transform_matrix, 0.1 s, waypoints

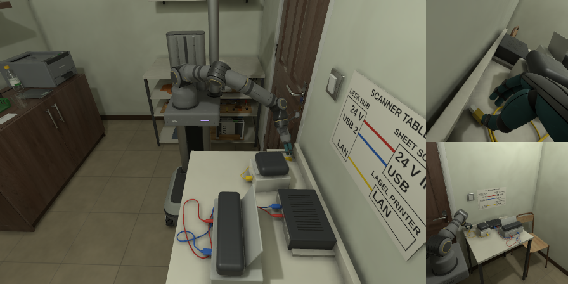R 342 517 837, 6 31 -95, 99 -17 0, 25, tips 13 21 104, 20 59 105, 5 58 105. Base. Camera 1174 208 1494, -81 -4 -59, -4 100 -2
matrix: 0.161 0.985 0.059 0.342 0.934 -0.172 0.314 0.517 0.319 0.005 -0.948 0.837; gripper: 0.025; thumb: 0.013 0.021 0.104; index: 0.020 0.059 0.105; middle: 0.005 0.058 0.105
base: 0.000 0.000 0.000

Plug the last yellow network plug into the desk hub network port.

matrix: 0.159 0.985 0.060 0.343 0.931 -0.170 0.322 0.522 0.327 0.005 -0.945 0.831; gripper: 0.026; thumb: 0.014 0.021 0.104
base: 0.000 0.000 0.001
